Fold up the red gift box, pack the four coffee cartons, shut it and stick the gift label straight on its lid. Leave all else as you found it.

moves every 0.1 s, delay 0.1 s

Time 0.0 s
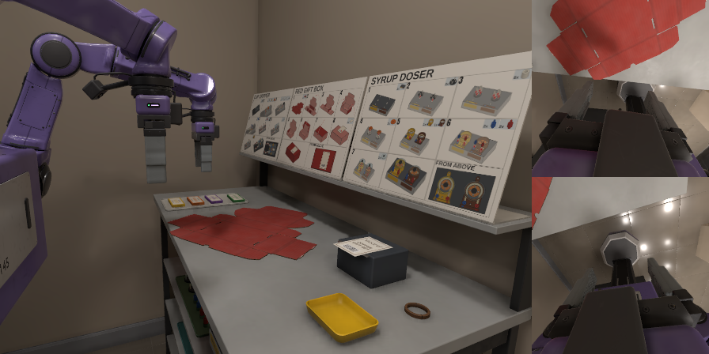C510 R453523386500600500535500406094e425466306 L455535479500600500535500406094e383466439

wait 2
R500501500e501496500 L500501500e501496500
Re502492500 Le502492500
Re503487500 Le503487501
Re504484500 Le504484501
Re505481500 Le504481501
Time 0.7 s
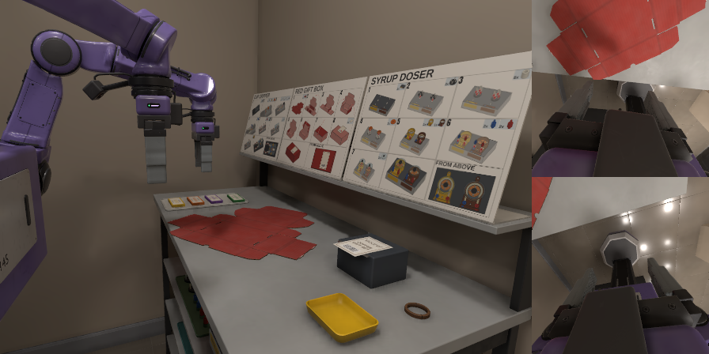C510 R453524386500600500535500406094e426462307 L455535479500600500535500406094e384462439

Re506478500 Le505478501
Re506476501 Le506476502
Re506475502 Le507475502
Re506475502 Le507476502
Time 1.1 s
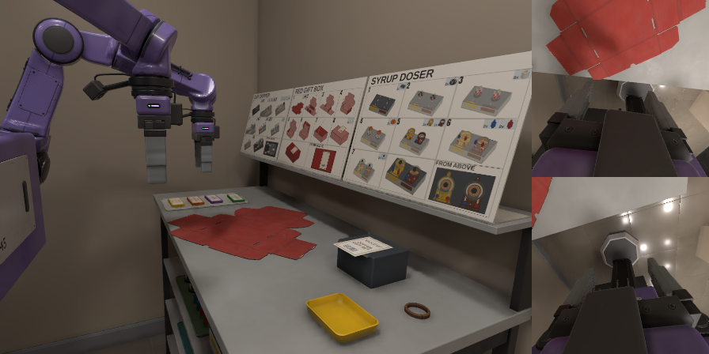C510 R453524386500600500535500406094e428455307 L455535479500600500535500406094e386455439

Re506476503 Le507477502
Re505478503 L500499500e506480502
R500499500e505481503 Le506483502
Re504485502 Le505486502
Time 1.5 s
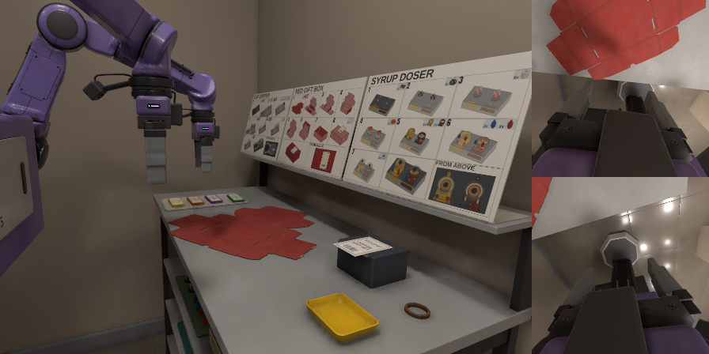C510 R453524386500600500535500406094e430448308 L455535479500600500535500406094e388449440

hold
hold
hold
hold
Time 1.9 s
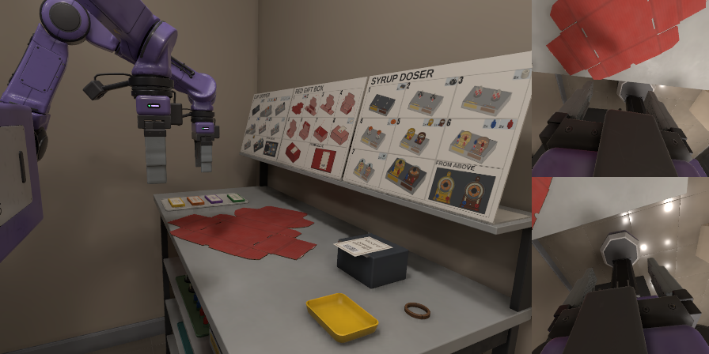C510 R453524386500600500535500406094e431445308 L455535479500600500535500406094e389446441

hold
B500500504
B499500510
B498500519
B498500527
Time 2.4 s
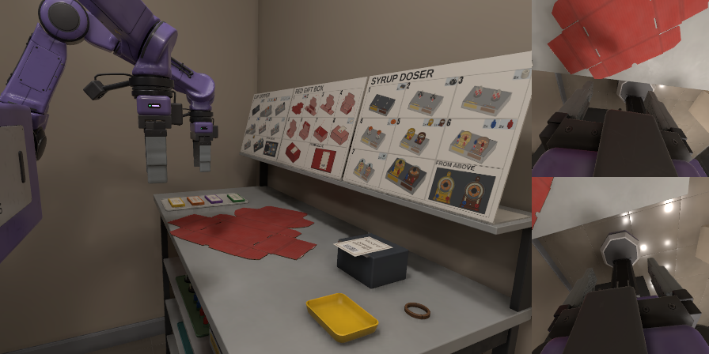C510 R453524388500600500537500407094e432446310 L452535481500600500537500407094e387446441

L498499501 B498500535
B497500542
L499500501 B496500548
B496500555
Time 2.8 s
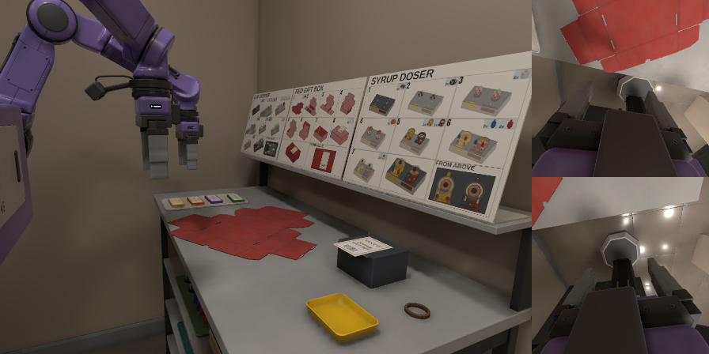C510 R448524397500600500548500412094e437446317 L438535490500600500547500412094e377446442

B496500561
B495500567
R499500501 L499500501 B494500572
B494500576
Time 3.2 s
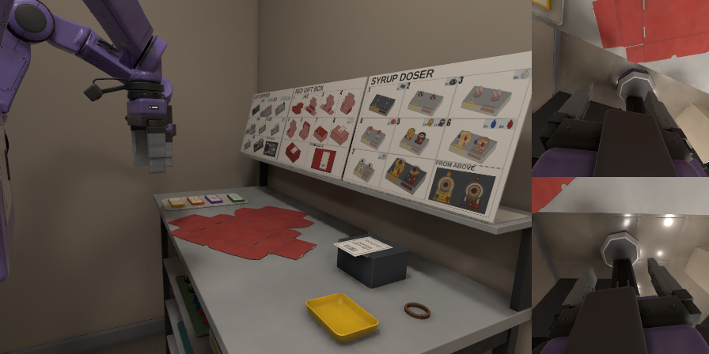C510 R440524411500600500563500422094e443446330 L412535501500600500563500422094e361446442

B494500580
B494500583
B493499587
B493499588
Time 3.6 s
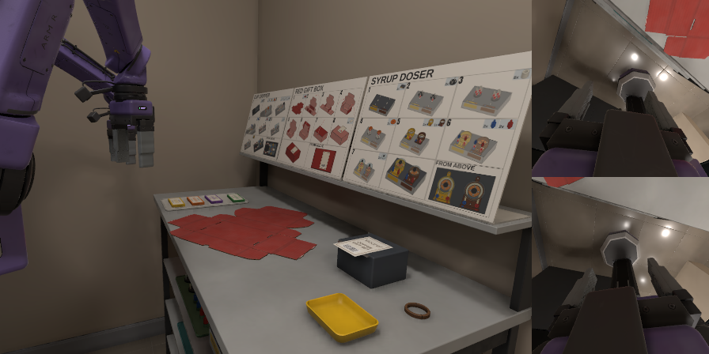C510 R425524426500600500579500439094e447445348 L377535507500600500579500439094e341446438

B493499589
L499499499 B494499589
B493499590
B493499589
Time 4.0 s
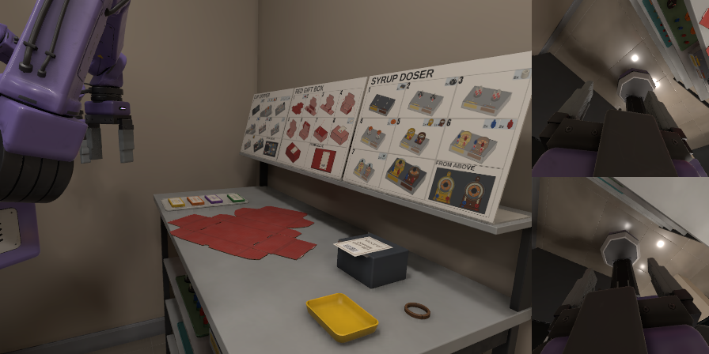C510 R405524438500600500592500461094e446445368 L339535504500600500592500461094e321446428

B493499586
B494499583
B494499580
L501500500 B494499577
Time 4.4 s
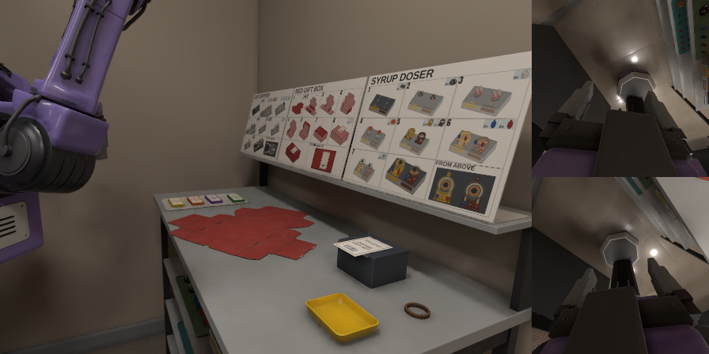C510 R385524444500600500599500484094e441445386 L304534492500600500599500484094e306446415

B495499573
B495499567
B496500562
B496500555
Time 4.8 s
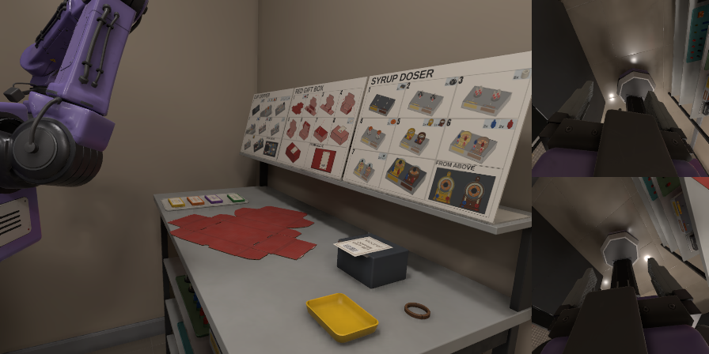C510 R368524445500600500600500504094e434445400 L279535477500600500600500504094e296446401

B496500549
L501500501 B496500542
R501499500 B498500536
B499500528
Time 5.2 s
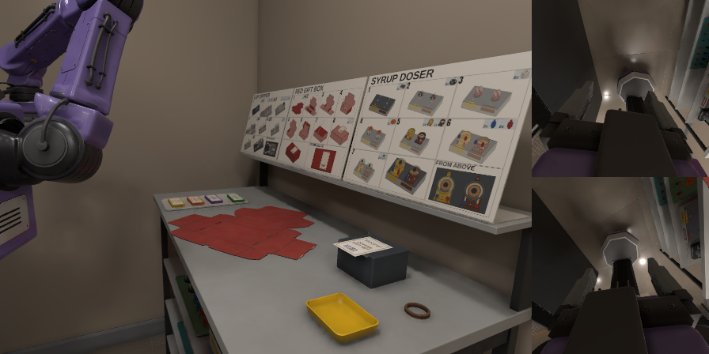C510 R357523444500600500599500516094e428445408 L265535464500600500599500516094e291446392

R501500501 L501500501 B499500520
B499500512
R502500500 L502499501 B501500505
L502499500 B507500501
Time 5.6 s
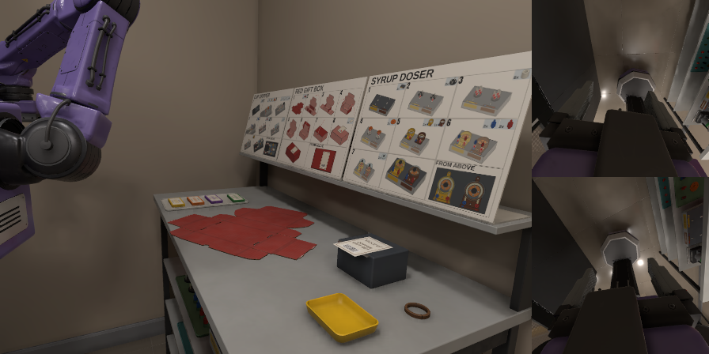C510 R353523444500600500598500520094e426445410 L261535460500600500598500520094e289446389

B517500499
B530500500
B541500501
B551500502
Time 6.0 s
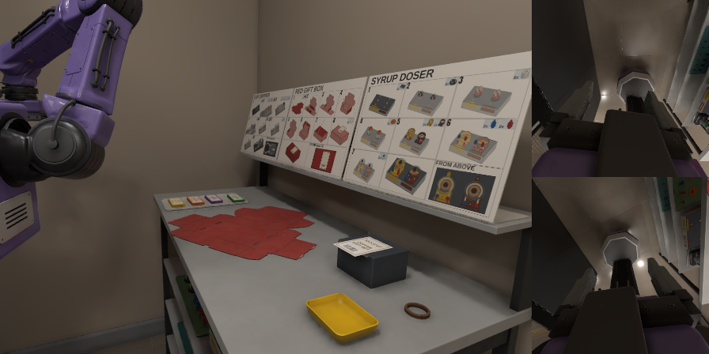C510 R352523454500600500598500520094e424445420 L259534470500600500598500520094e287446399

B558500502
B565500502
B568500502
B570500502
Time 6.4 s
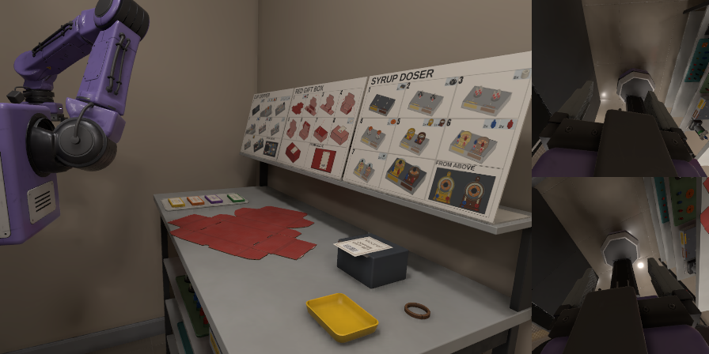C510 R346523479500600500598500521094e419445446 L253534496500600500598500520094e282446424

B570500502
B568500502
B563500502
B557500502
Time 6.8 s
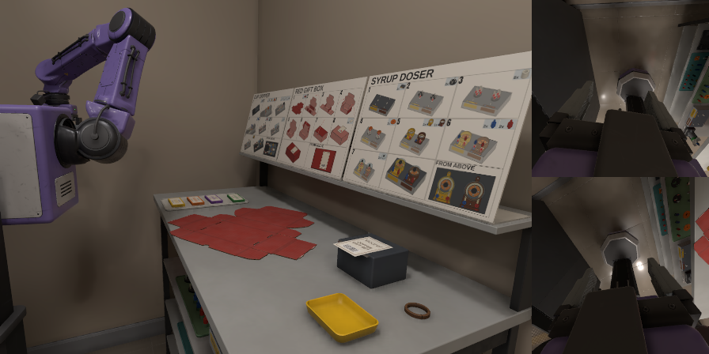C510 R339524507500600500598500521094e413445473 L247535523500600500598500521094e276446451

B549500501
B539500501
B527500501
B515500501
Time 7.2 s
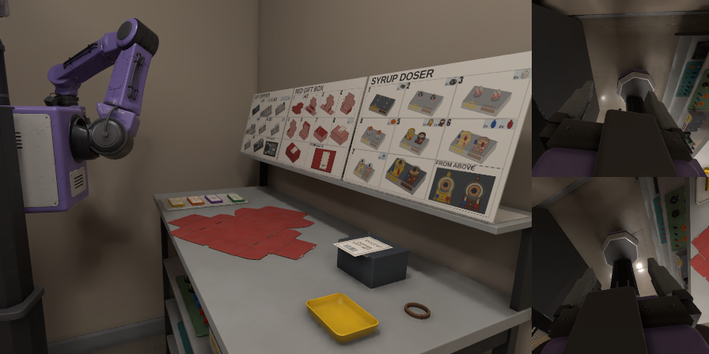C510 R335524524500600499598500521094e409446490 L243535539500600499598500521094e272446467

B505500498
B501500493
B499500485
B500500477
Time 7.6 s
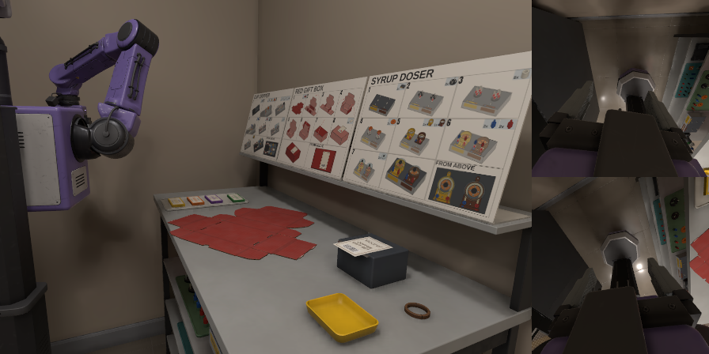C510 R336523524500600500598500520094e410445490 L244534541500600500598500520094e272446469

L501501503 B500500469
B500500462
R501500500 B499500455
L501499499 B499500448
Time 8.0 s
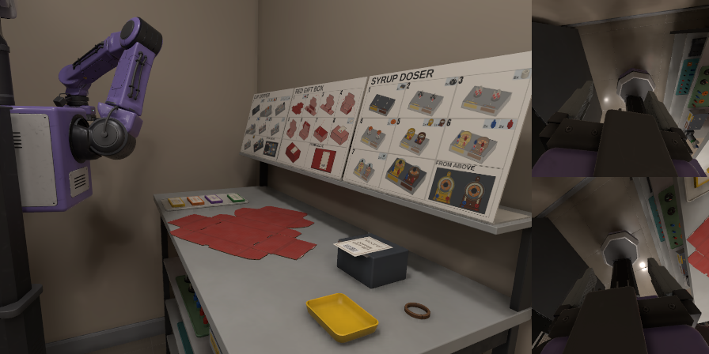C510 R346524525500600500600500510094e415445483 L256535551500600500600500510094e276446476

B500500442
B500500436
L501500501 B500500431
L501500501 B500500426
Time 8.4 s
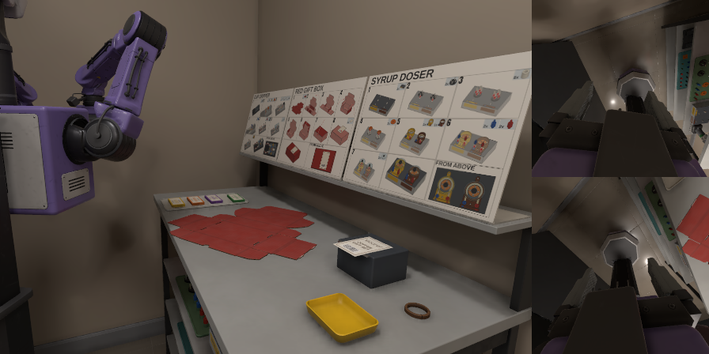C510 R362523522500600500600500492094e422445469 L278535564500600500600500492094e285446487

R501500499 B500500422
B499500418
L501500499 B499500415
B500500413
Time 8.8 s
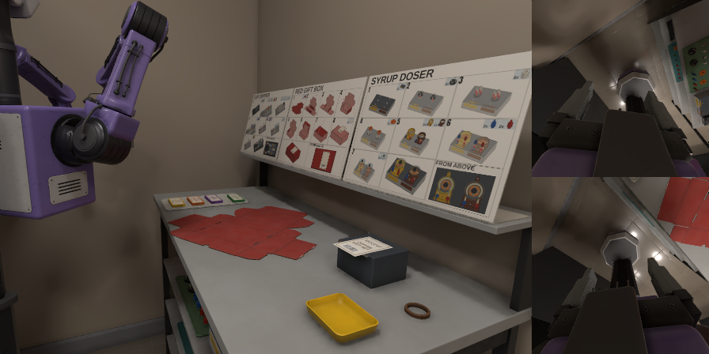C510 R381524515500600500595500470094e428446449 L309534575500600500595500469094e298446499

B500500411
B499500411
B499500411
L500499499 B500500411
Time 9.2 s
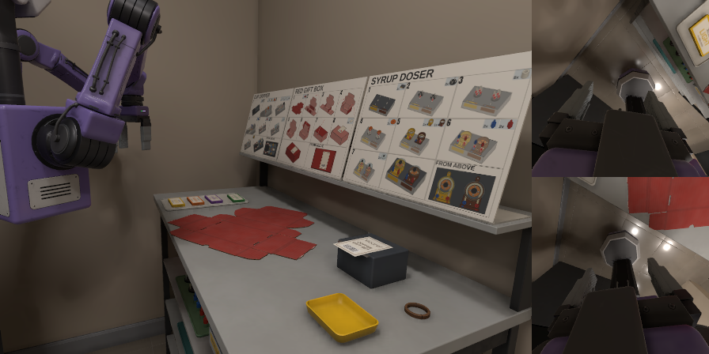C510 R400524503500600500585500447094e429446427 L345535579500600500585500447094e316446507

B500500412
B500500415
B499500418
B499500422
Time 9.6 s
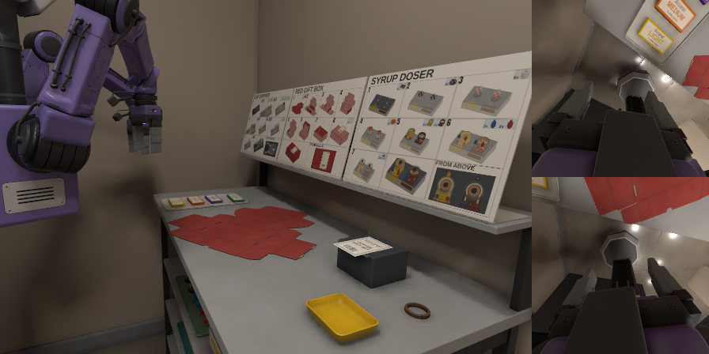C510 R415524486500600500569500428094e424446406 L380535573500600500569500428094e334446511

B500500426
B500500431
B500500436
L499500501 B499500442
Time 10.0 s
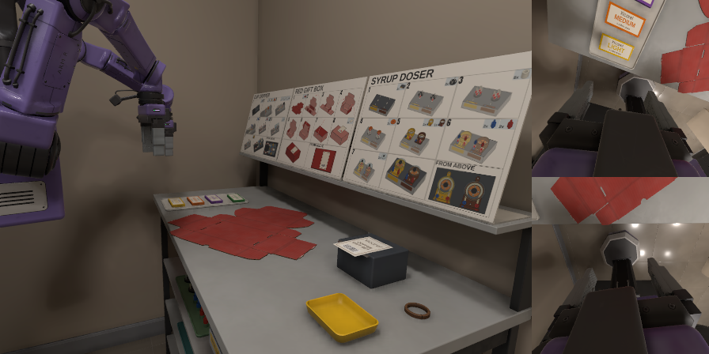C510 R424524470500600500553500415094e417446390 L407535562500600500553500415094e349446511

B500500448
B500500455
B500500462
R500500501 B500500470
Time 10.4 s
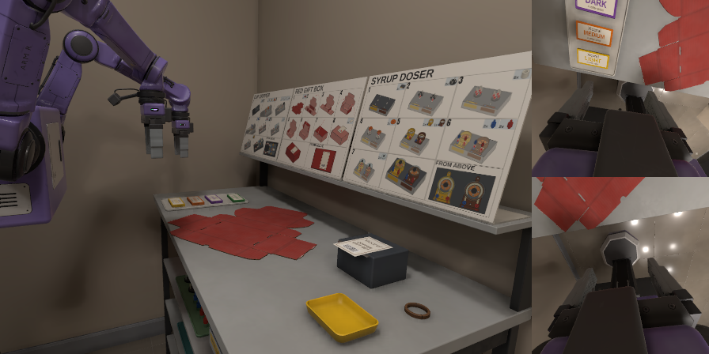C510 R427523459500600500542500409094e410446380 L423534553500600500541500409094e359446509

L499500501 B500500478
B500500486
R499500501
L499500501
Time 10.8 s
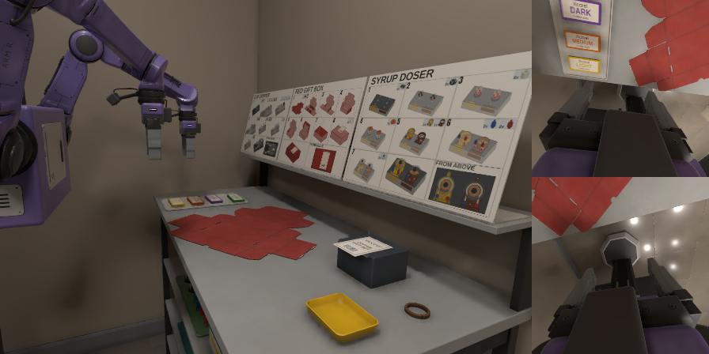C510 R428524455500600500537500407094e408446377 L428534549500600500537500407094e363446509

hold
hold
hold
hold
R520510506501497498460e518507504 L499508491500497500460
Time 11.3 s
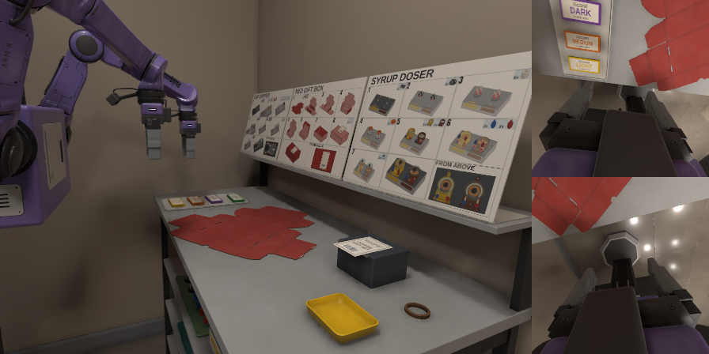C510 R428524455500600500537500407094e408445377 L428535549500600500537500407094e362446509

R539521512503493497460 L499516483499493501460
R557530517504491496460 L499524475499490501460
R564534519504490496460 L500527472499490502460
R565534519504489495460e537524519 L499527471499490502460
